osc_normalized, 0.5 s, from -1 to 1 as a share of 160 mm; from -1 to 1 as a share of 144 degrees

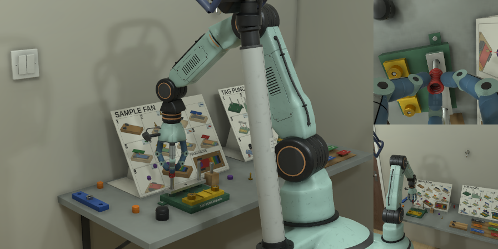R 386 71 115, 0 0 -100, 75 -66 0, 15, tips 0 -16 145, 14 8 145, -14 7 145. Base. Camera -838 1209 685, 69 -68 -25, -70 -71 0

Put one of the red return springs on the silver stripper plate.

[0.002, 0.001, -0.242, 0.000, 0.000, 0.000, 0.99, 0.000, 0.000, 0.000, 0.000, 0.000, 0.000, 0.000, 0.000, 0.000, 0.000, 0.000, 0.000]
